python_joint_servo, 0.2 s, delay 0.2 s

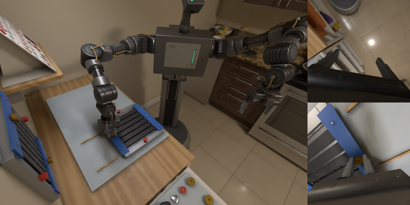R joints 99 39 -117 83 -69 9 -71, 573 -367 908, 0 0 -100, 43 -90 0, 25. L joints 133 38 -131 102 -73 30 146, 517 345 1119, 0 0 -100, 0 100 0, 110. Torso joints 753. Base. Camera 1080 -122 1621, -75 -3 -66, -8 100 4
right.servo_j([1.719, 0.687, -2.048, 1.457, -1.202, 0.161, -1.244])
right.gripper.move(0.025)
left.servo_j([2.329, 0.661, -2.280, 1.775, -1.267, 0.525, 2.554])
left.gripper.move(0.110)
torso.move(0.753)
base.move(0.000, 0.000, 0.000)

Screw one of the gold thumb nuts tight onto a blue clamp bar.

right.servo_j([1.684, 0.698, -1.980, 1.446, -1.244, 0.128, -0.344])
right.gripper.move(0.019)
left.servo_j([2.327, 0.662, -2.280, 1.775, -1.265, 0.523, 2.555])
torso.move(0.754)
